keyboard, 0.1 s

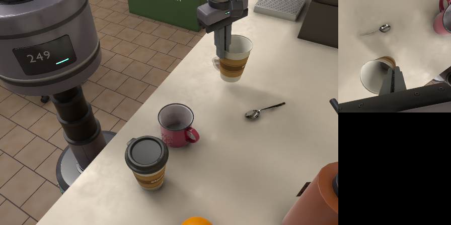R 130 439 604, 13 99 6, -89 14 -44, 4. Camera 582, -2 75 66, 100 3 0

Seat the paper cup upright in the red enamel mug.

> a6 r19 s8 x4
